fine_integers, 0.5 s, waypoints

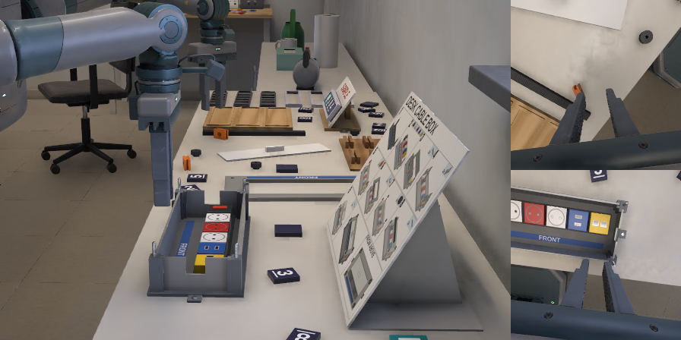R 504 -460 148, 1 0 -100, 0 -100 0, 24. L 511 454 103, -1 -1 -100, -74 -67 1, 36. Base. Camera 672 -1632 533, -2 96 -28, 100 2 0
50390,-46043,14820,31413,-48,142,2394,51068,45416,10349,28614,-12678,-84,3593,0,0,0

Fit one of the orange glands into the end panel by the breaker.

44342,-33991,17823,31384,-54,-55,7001,53141,49191,8030,29820,-9894,24,3592,1,8,0
